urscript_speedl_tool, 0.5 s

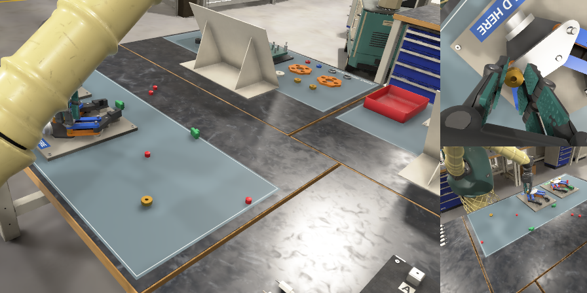R -388 565 985, 0 100 0, 22 0 98, 25. Base. Camera 648, 5 54 84, 100 -9 0

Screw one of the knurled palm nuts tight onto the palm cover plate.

speedl(in_tool([0.000, 0.000, 0.001, 0.00, 0.01, 2.07]), a=5)
rq_move(255)
set_base([0.000, 0.000, 0.000])
